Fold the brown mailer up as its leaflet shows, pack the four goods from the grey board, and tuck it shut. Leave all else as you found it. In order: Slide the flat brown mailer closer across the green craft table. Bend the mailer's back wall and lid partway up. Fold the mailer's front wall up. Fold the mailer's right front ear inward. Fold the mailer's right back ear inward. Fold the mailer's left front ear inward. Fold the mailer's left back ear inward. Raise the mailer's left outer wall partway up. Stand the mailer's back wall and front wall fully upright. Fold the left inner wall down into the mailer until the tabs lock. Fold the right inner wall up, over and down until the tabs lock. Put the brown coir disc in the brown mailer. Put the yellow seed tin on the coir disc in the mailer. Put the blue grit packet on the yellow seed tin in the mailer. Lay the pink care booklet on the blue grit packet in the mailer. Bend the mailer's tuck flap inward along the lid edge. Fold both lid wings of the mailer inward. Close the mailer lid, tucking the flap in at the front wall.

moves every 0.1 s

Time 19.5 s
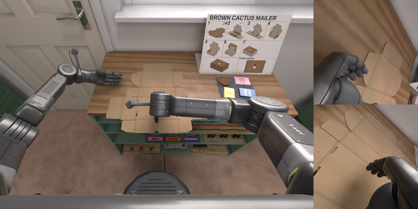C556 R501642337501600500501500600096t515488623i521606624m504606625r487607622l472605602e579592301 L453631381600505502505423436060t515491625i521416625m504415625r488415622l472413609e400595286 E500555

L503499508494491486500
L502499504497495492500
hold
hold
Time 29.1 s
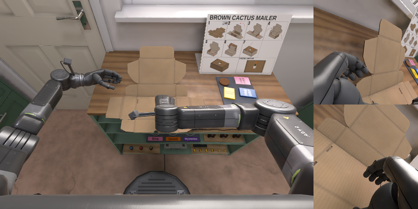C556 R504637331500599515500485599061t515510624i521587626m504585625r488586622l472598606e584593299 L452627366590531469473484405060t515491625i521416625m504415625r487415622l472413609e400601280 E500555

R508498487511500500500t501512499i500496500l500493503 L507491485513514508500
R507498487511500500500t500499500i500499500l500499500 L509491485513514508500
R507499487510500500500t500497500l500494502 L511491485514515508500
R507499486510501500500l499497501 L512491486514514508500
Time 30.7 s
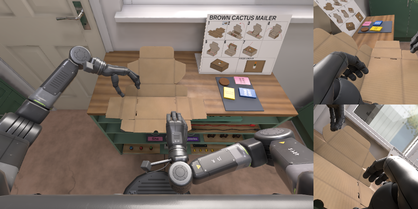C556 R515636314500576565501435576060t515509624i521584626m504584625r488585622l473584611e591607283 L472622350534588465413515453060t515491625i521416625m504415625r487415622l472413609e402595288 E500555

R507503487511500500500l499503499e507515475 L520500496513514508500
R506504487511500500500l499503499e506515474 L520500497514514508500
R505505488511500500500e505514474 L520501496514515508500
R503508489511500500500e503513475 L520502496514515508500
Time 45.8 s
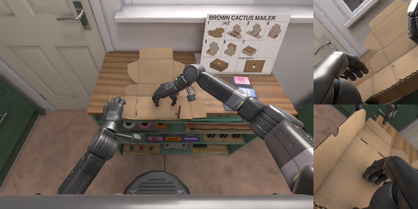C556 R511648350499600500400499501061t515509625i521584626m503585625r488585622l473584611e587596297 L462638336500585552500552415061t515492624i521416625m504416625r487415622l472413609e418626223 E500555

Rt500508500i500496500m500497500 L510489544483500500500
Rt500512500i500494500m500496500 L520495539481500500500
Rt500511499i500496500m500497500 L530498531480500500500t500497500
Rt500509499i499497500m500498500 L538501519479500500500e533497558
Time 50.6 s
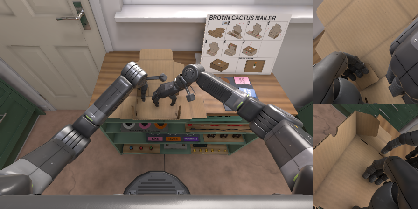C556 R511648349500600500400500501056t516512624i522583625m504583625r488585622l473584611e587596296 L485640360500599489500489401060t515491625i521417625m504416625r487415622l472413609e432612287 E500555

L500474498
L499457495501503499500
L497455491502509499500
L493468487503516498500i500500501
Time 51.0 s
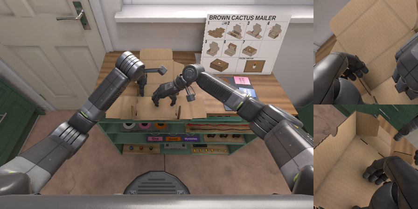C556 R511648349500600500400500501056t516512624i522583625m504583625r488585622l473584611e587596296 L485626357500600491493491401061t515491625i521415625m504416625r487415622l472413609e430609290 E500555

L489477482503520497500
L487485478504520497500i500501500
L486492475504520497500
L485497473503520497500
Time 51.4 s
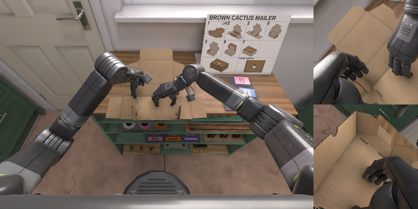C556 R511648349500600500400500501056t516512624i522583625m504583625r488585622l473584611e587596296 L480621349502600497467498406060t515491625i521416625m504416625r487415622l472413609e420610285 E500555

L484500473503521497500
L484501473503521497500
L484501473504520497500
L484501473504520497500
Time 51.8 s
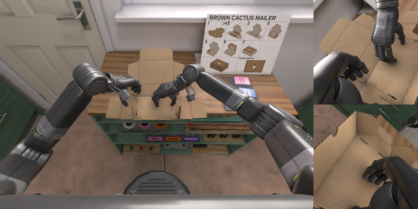C556 R511648349500600500400500501056t516512624i522583625m504583625r488585622l473584611e587596296 L474621338506600501442504418060t515491625i521416625m504416625r487415622l472413609e406610275 E500555

L483501473504520497500
L483502474503520497500
L484503474503520497500
L484504475503520497500
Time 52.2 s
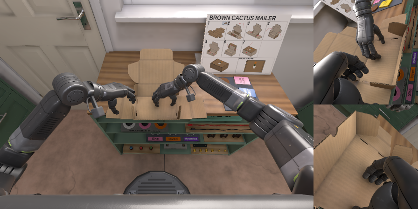C556 R511648350500600500400500501056t516512624i522583625m504583625r488585622l473584611e587596296 L468622328510599504423510437060t515491625i521416625m504416625r487415622l472413609e394607264 E500555

L483507476503520497500
L482511479503520498500e478489472
L481516481504520497500e482490472
L482519485505517495500
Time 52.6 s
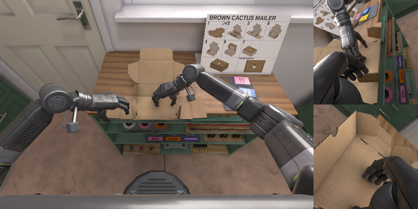C556 R511648350500600500400500501056t516511624i522583625m504583625r488585622l473584611e587596296 L461626319515599506410517460060t515491625i521416625m504416625r487415622l472413609e385602253 E500555

L482523488507507491500
L482525491508498487500
L482527492509493485500
L483528494510491484500
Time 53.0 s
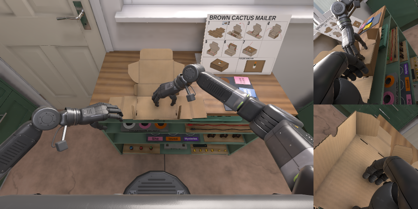C556 R511648350500600500400500501056t516511624i522583625m504583625r488585622l473584611e587596297 L454635316532593517415536462060t515491625i521416625m504416625r487415622l472413609e381600236 E500555

L483529496510491484500
L483530497509491484500
L484530498509491485500
L486531499510491485500
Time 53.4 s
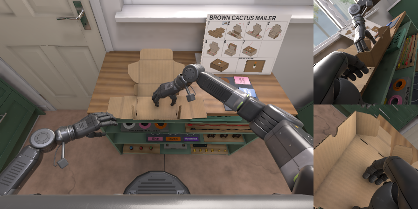C556 R511648350500600500400500501056t516511624i521583625m504583625r488585622l473584611e587596297 L448646315548581533430558458060t515491625i521416625m504416625r487415622l472413609e390607219 E500555

L488531502510492485500
L489532504510492484500
L491532506510492484500
L492534508509492485500
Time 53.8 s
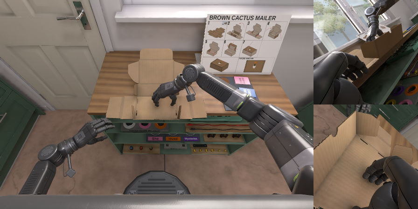C556 R511648350500600500400500501056t516511624i521583625m504583625r488585622l473584611e587596297 L444658316559564549450577460060t515491625i521416625m504416625r487415622l472413609e408619215 E500555

L492539512507494489500
L492539514504496494500
L495526510502498498500
hold
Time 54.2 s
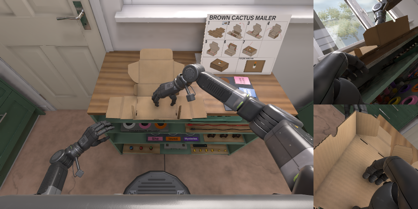C556 R511648350500600500400500501056t516511624i522582625m504583625r488585622l473584611e587596296 L442669320562555556459583463060t515491625i521416625m504416625r487415622l472413609e418626224 E500555

hold
hold
hold
hold
L501497512499500500500
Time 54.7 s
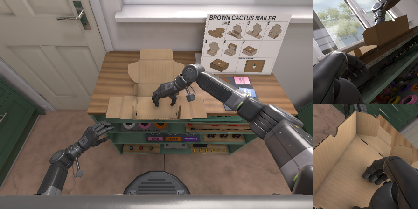C556 R511648350500600500400500501056t516511624i521583625m504583625r488585622l473584611e587596297 L442669320561556556458583463060t515491625i521416625m504416625r487415622l472413609e418626224 E500555

L501492521499501500500e493499515
L497480522499503501500
L493470515498507502500
L491463513497511504500
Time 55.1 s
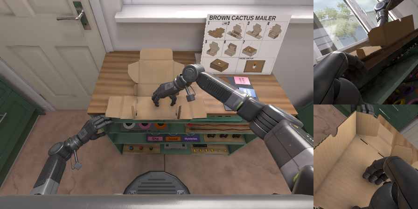C556 R511648350500600500400500501056t516511624i522583625m504583625r488585622l473584611e587596297 L441663326563557552456582463060t515491625i521416625m504416625r487415622l472413609e413625228 E500555

L492462517496514505500
L496463520495516506500m499499501
L500462521495516507500e468481533
L505462521496516508500e472480535
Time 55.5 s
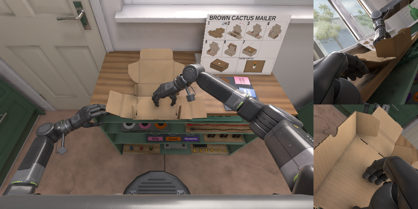C556 R511648350500600500400500501057t516511624i521582625m504583625r488585622l473584611e587596297 L439649332567565536443576469060t515491625i521416625m504416626r487415622l472413609e401619238 E500555

L509463521496515508500e478481538
L514465521497516508500m500498500e485483540
L518466519497516507500e491484541
L523469518498516507500
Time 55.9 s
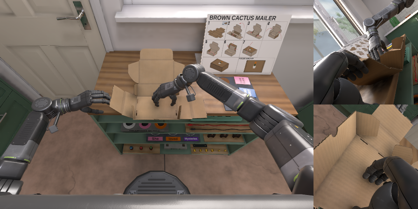C556 R511648350500600500400500501057t516511624i521582625m504583625r488585622l473584611e587596296 L443636339566573519430569480060t515491625i521416625m504416626r487415622l472413609e394612253 E500555

L527471517498515508500
L532475515498515509500m501498500
L535478514498514511500
L538482513499511514500
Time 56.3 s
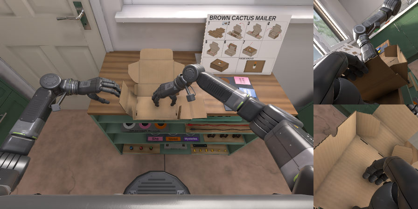C556 R511648350500600500400500501057t516511624i521582625m504583625r488585622l473584611e587596296 L454626344559580505420559493061t515491625i521416625m504415626r487415622l472413609e396607268 E500555

L539485511499509516500
L538490507500505517500m500500499
L536494504500502517500m499500499
L533498501500500517500
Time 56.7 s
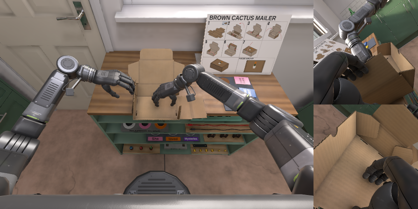C556 R511648349500600500400500501057t516511624i522582625m504583625r488585622l473584611e587596296 L467623346540592500408540500061t515491625i521416625m505415625r487415622l472413609e400603279 E500555

L531500501500500517500
L528501501500500518500
L524500501500500518500m500500501
L518495501500500516500
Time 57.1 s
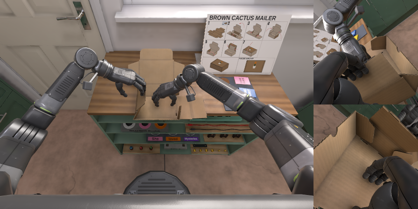C556 R511648349500600500400500501057t516511624i522582625m504583625r488585622l473584611e587596296 L477623346518598500402518500060t515491625i521417625m504416625r487415622l472413609e405599287 E500555

L514489501500500514500m500499501
L510479501500500511500
L508474500500499509500i500498500
L506478498498493507500i500499500
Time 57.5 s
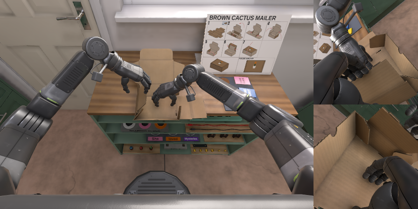C556 R511648349500600500400500501057t516511624i522582625m504583625r488585622l473584611e587596296 L480616346502600500400502499060t515491625i521416625m504415626r487415622l472413609e408594294 E500555

L505488494497486505500
L504495492496481504500t500499500e494497498
L504497491496480504500
L504498492495480504500m500501500
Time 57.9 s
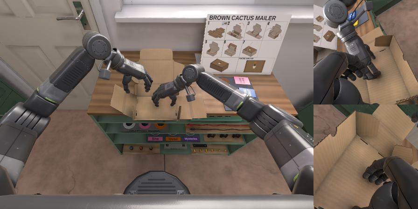C556 R511648349500600500400500501057t516511624i522583625m504583625r488585622l473584611e587596296 L481613343496600495403495478061t515491625i521415625m504415626r487415622l472413609e407592295 E500555

L504499492495481504500
L504501492495481504500
L504502491496480504500
L505504491496480504500
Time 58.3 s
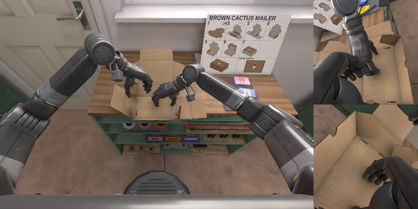C556 R511648349500600500400500501057t516511624i522583625m504583625r488585622l473584611e587596296 L483613339493599488412488455060t515491625i521415625m504416626r487415622l472413609e407593294 E500555

L504504492496480504500
L504505494496481504500
L504506494495481505500
L504507494495481505500
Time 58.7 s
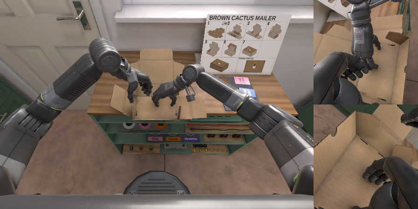C556 R511648349500600500400500501057t516511624i522583625m504583625r488585622l473584611e587596296 L484615336492598480427480434060t515491625i521415625m504416626r487415622l472413609e409594294 E500555

L504507494496480504500
L503507495496480504500
L503508495496481504500
L503508495495481505500
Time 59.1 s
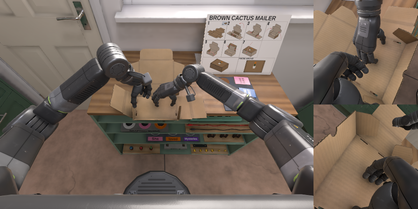C556 R511648349500600500400500501057t516511624i522583625m504583625r488585622l473584611e587596296 L485618333492596473448473419060t515491625i521415625m504416626r487415622l472413609e412596295 E500555

L503508495495481505500
L503508495496480504500
L503509495496480504500e507500504
L503509495496480504500e504495507
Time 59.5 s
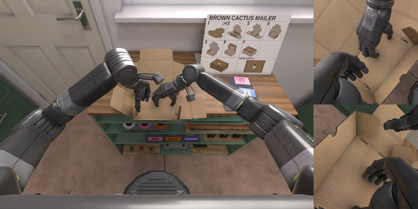C556 R511648349500600500400500501057t516511624i522583625m504583625r488585622l473584611e587596296 L486621331495594465472466410060t515491625i521415625m504416626r487415622l472413609e415598295 E500555

L503508496496481505500e503490509
L503511493496482504500e503492507
L504512492496484504500e503494505
L503510493497490502500e501497503
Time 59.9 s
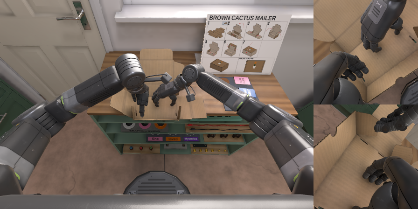C556 R511648349500600500400500501057t516512624i522583625m504584625r488585622l473584611e587596296 L487625328499592460496460408060t515491625i521415625m504416626r487415622l472413609e416595298 E500555

L502503498499496501500
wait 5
L501500500
hold
hold
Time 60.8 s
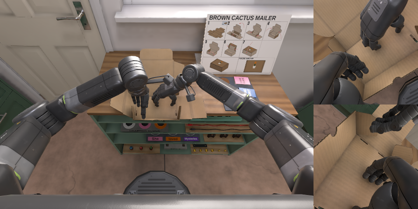C556 R511648349500600500400500501057t516512624i522583625m504584625r488585622l473584611e587596296 L488626327500591459500459409060t515491625i521415625m504416626r487415622l472413609e417594299 E500555

hold
L499516501
L499532501
L499544501
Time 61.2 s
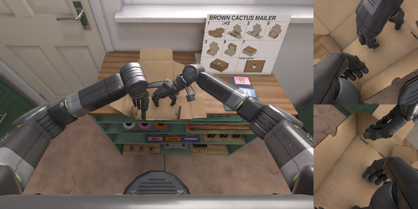C556 R511648349500600500400500501057t516512624i522583625m504584625r488585622l473584611e587596296 L488633327500591459500459409060t515491625i521415625m504416626r487415622l472413609e416596297 E500555

L500541502
L500528507
L500513512
L500504516
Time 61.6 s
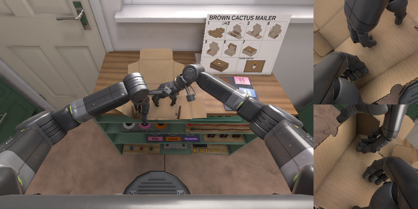C556 R511648349500600500400500501057t516512624i522583625m504584625r488585622l473584611e587596296 L488643330500591459500459409061t515492625i521415625m504416626r487415622l472413609e416600294 E500555

L500502516
L500502516
L500503515
L500505511t500495500
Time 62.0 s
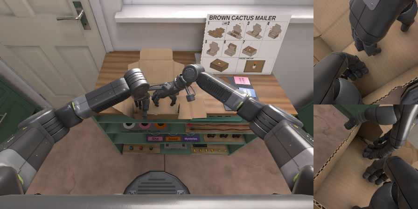C556 R511648350500600500400500501057t516512624i522583625m504584625r488585622l473584611e587596296 L488644335500591459500459409063t515494624i521415625m504416626r487415622l472413609e418599296 E500555

L500507505
L500507501t500495499
R503509498 L500508499t500495500
R503495499t499498500i499502500m500501500 L500508499m500499500
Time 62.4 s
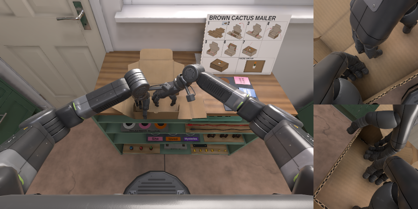C556 R511648349500600500400500501056t515512624i521583625m504584625r488585622l473584611e587596296 L488645336500592460500460408058t515491624i521418625m504417625r487415622l472413609e418599296 E500555

R503477499t499502500i500497500m500498500r500498500l499504499
R502459501t500508500i500490500m500492500r500492500l499498499
R502449503499500500500t500512500i500487500m500489500r500488500l500494499e509478510 Lt501497500i500495501m500496500
R509452510497500500500t500511500i500490500m500489500r500488500l500493499 Li500494501
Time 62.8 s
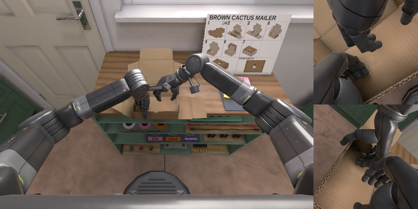C556 R512634349500600499400500501039t515520624i521573625m504575625r488576622l473580610e589592298 L488645336500592461500461408057t515491624i520419625m504417625r487415622l472413609e418599295 E500555

R516458519494500500500t500508499i500497500m500499500r500494500l500493499 Li501493501m500496500
R524472529493500500500t502524493i500488497m500494499r500496500l500493500 Lm500496501
R528483535492499500500t500501500i500499500m500497500l500499500 L499507497i501492501
R529501534493499500500t501509498i500494499m500495500l500497500 Li501491501
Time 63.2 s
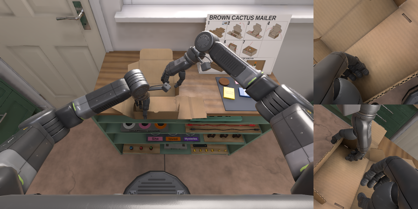C556 R521624360500599490400500500020t516533622i521566624m504569624r488570622l473574610e588583303 L488645336500592461500461408057t515490624i520419626m504416625r487415622l472413609e418599295 E500555

R525511530494500500500t499489503i500505502m500500501
R516513518i500503501 Li501490500
Rt499491502 Lt501498501i502489500
R501501501 Li502488500m501496501
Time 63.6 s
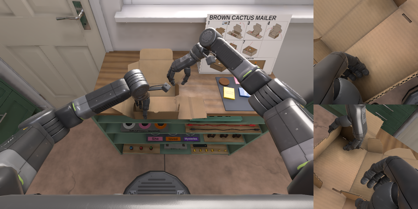C556 R526628366500599486400500500029t515525624i521569625m504570625r488570622l473572609e582581307 L488645336501592461500461408058t515491624i521419626m504416625r487415622l472413609e418599295 E500555

hold
R500500500500500500500 Li502487499
Li502487499
Lt500497500i501486499
R500508500 Li501486499m499496501
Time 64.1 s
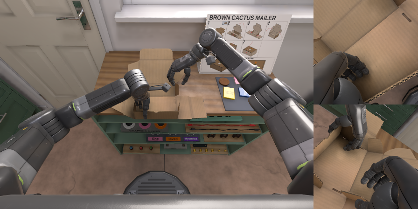C556 R526628366500599486400500500030t515525624i521569625m504570625r488570622l473572609e582581307 L488645336500592461500461408059t515490625i521417625m505415625r487415622l472413609e418599295 E500555

R500523499501500500500 Li501486499
R500533499
R500533499501500500500 Li501486499
R500522500 Lm500497501
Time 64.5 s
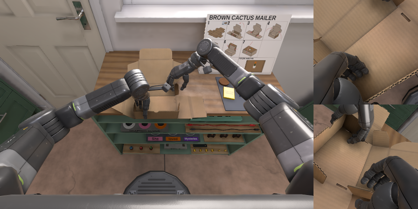C556 R526639366500599487400500500030t515525624i521569625m504570625r488570622l473572609e580585306 L488645336500592461500461408059t515490625i521417625m504415625r487415622l472413609e418599295 E500555

R499511500 Lt500499500
R499503500 Lt500499499
Li501485499
Rt500506500i500495500m500495500r500494500l500495500 Lm499498501
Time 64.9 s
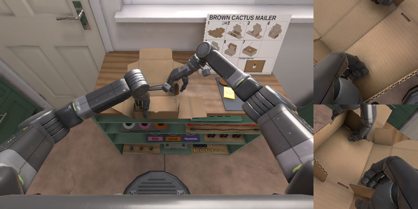C556 R526641366500599487400500500030t515525624i521569625m504569625r488570622l472571609e579586305 L488645336500592461500461408058t515489624i521417625m504415625r487415622l472413609e418599295 E500555

Lt499500500
Ri500495500m500495500r500494499l500495500
Rt500504500i500495500m500495500r500494499l500495500
Rt500504500i500495500m500495500r500494500l500494500 Lt500500501i502484499
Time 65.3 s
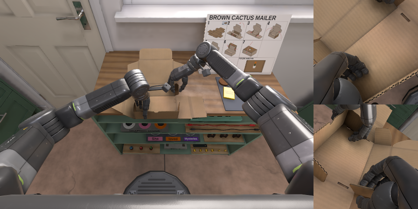C556 R526641366500599487400500500016t515531624i521562625m504562625r488561621l472564609e580586305 L488645336500592461500461408059t515490624i521417625m504415625r487415622l472413609e418599295 E500555

Rt500504500i500495500m500495500l500494500
Rt500505500i500495500m500495500r500495500l500494500
Rt500505500i500495500m500495500r500495500l500494500
Rt500505500i500495500m500495500r500495500l500494500 Lt500499500i502483499
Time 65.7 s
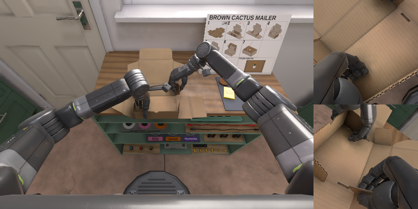C556 R526641366500599487400500500005t515536625i521556626m504556625r487556622l472556610e580586305 L488645336500592461500461408060t515491625i521417625m504415625r487415622l472413609e418599295 E500555

Rt500500499i500494500m500495500r500499500
Rt500502499i500498499m500499499r500498499l501496500
Rt501512496i500496497m501498498r500497499 Lt500499499
Rt503522492i499492495m501496497r500496498
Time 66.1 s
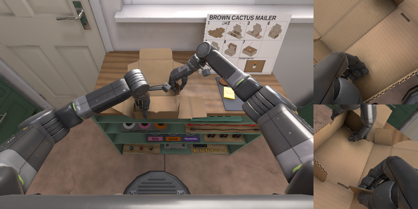C556 R526641366500599487400500500000t515538624i521552624m504555625r487556622l472553610e580586305 L488645336500592461500461408060t515491624i521417625m504415625r487415622l472413609e418599295 E500555

Rt503526489i499489495m501494497r501495498l501498499 Li502483498m500499500
Rt503523490
Ri499488495m500493497l501498499 Li502482498
R501499499504500500500
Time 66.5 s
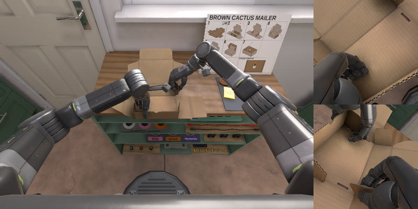C556 R526641366500599488400500500000t515540624i521552624m504554625r488555622l472551609e580586305 L488645336500592461500461408060t515491624i521416625m504415625r487415622l472413609e418599295 E500555

R501499495510500500500 Li502482499
R500499491516501500500e534509481 Lt501499501
R499499490519501500500 Lm499500501
R499500489520501500500
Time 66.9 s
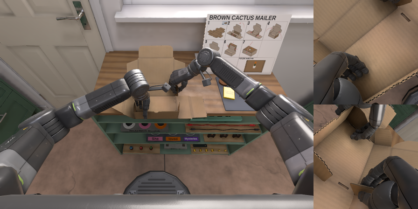C556 R526641363500600508400500500000t515540624i521552624m504554625r488555622l472551609e589589300 L488645336501592461500461408060t515491625i521416625m504415625r487415622l472413609e418599295 E500555

R499501490520500500500 Lt500499500i502482498
R500501490519500500500
R500502490519500500500
R500502490519500501500 Li502481498
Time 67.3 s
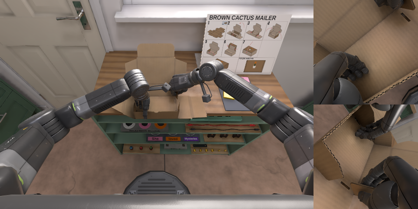C556 R525641360501594533400501500000t515540624i521553625m504554625r488555622l472551609e599593291 L488645336501592461500461408060t515491624i521416625m503416625r487415622l472413609e418599295 E500555

R500503490519500501500
R500503490519500500500 Lm501500500
R500504491519500500500
R499505491520500500500 Lt499499500
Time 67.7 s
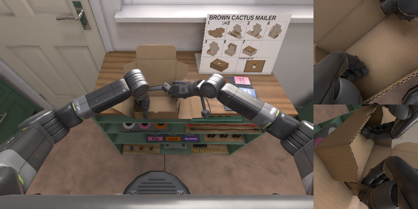C556 R525642358500583556400500500000t515540624i521553625m504554625r488554622l472551609e605596282 L488645336500592461500461408060t515491624i521416625m504416625r487415622l472413609e418599295 E500555

R499505491520500500500
R499506491519500500500
R499507492519500500500
R498508493519500500500
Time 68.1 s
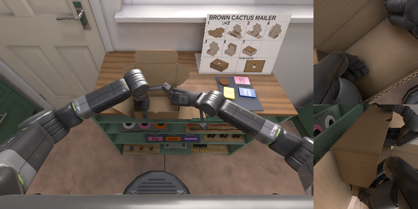C556 R525644355500566575400500500000t515540624i521553625m504554625r488554622l473550609e608602273 L488645336501592461500461408060t515491624i521416625m504416625r487415622l472413609e418599295 E500555

R497508493520500500500t502521491i499487494
R497507495516500500500 Li501480499
Lt500499500i501481499
R499503499
